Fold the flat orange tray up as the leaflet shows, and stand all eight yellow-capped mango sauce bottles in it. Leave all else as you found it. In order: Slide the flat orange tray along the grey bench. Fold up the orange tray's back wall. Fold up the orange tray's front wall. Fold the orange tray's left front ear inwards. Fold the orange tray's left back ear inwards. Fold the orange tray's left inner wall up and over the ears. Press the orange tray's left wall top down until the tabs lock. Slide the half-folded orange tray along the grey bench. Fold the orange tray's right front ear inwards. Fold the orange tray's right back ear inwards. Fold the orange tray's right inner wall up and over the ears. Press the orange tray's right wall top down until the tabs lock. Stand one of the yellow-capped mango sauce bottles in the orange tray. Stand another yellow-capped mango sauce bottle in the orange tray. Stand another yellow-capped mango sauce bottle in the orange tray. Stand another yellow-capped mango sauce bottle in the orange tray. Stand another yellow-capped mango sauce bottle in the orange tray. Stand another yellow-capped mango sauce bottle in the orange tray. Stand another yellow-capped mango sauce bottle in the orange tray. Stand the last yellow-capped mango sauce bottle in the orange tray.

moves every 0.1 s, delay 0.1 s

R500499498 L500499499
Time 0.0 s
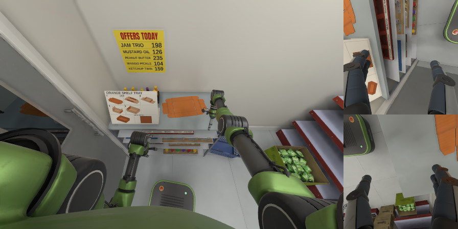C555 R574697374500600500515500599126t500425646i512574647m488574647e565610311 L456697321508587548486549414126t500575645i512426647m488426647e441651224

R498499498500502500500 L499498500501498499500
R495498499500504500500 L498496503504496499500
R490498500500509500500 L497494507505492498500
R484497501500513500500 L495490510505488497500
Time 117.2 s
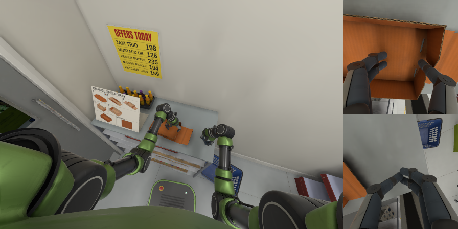C555 R560697328505600496582493443000t500496645i512507646m488504647e555654237 L499703359500600500592500461067t500547646i512463647m488463647e456647283

L471496509m500498500
L463499513t500497500
L462500513
L467502511
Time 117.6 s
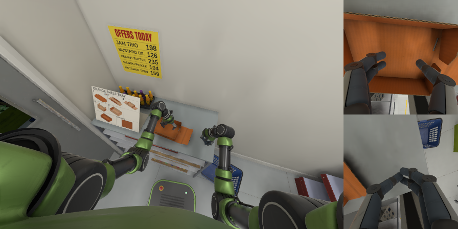C555 R560697328506600496582493443000t500496645i512507646m488504647e555654237 L489702363500600500592500461064t500542645i512461646m488460647e454647285

L477506507
L486511504
L494515501
L498517500501500501500
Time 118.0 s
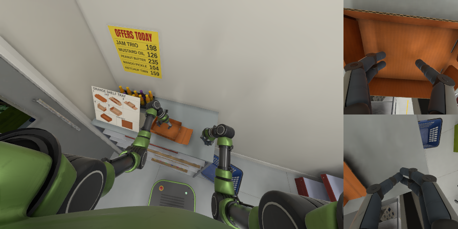C555 R560697328506600496582493443000t500496645i512507646m488504647e555654236 L481705365500600500592500461064t500541645i512460646m488460647e451646287

L500516499501500502500
L500512499501500502500
L500511498
hold
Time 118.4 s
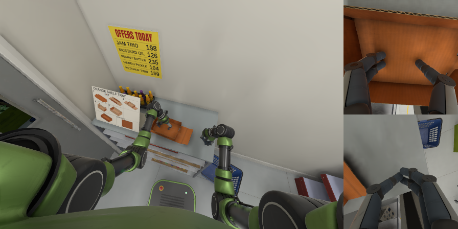C554 R560697329506600496582493443000t500496645i512507646m488504647e555654238 L481708367499600501592501461063t500540645i512460646m488460647e451646288

Lt500501501
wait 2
Lm500502500
Li500500501
R499500501 Lt500502502
Lm500502501
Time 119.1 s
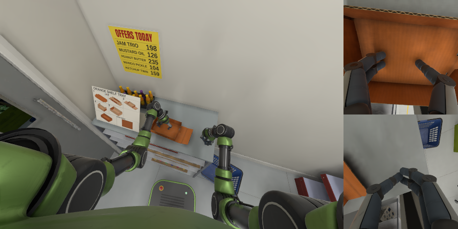C554 R560697329506600496582493443000t500496645i512507646m488504647e555654238 L481708367499600501592501461063t500540645i512460646m488459646e452646289

Li500499501
R500500501
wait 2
R498504501t500500501i500501501m500499500 Lt500503501
R496509502t500479507i500521506m500520506
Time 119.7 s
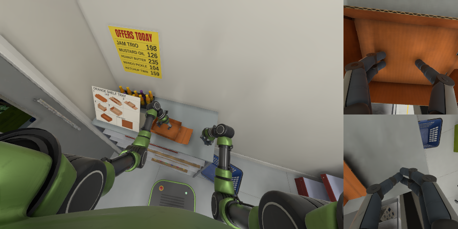C554 R560697329506600496582493443000t500496645i512507646m488504647e555654238 L481708367500600501592501461063t500540646i512461647m488460647e451646289

R493515502t500454507i500540506m500551505
R492519504t500438501i500559500m500556502
R490519504t500453496i500541498m500545497
R490517505t500468493i500532494m500530493 Li500498500
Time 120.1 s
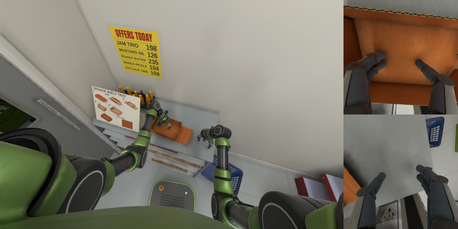C554 R557702330506600496582493443088t500447652i512552652m488551653e555654238 L481708367500600501592501461063t500540646i512461647m488460647e452646289

R490513505
R491508504 Lt500504501m500501500
R492503504
R492500504
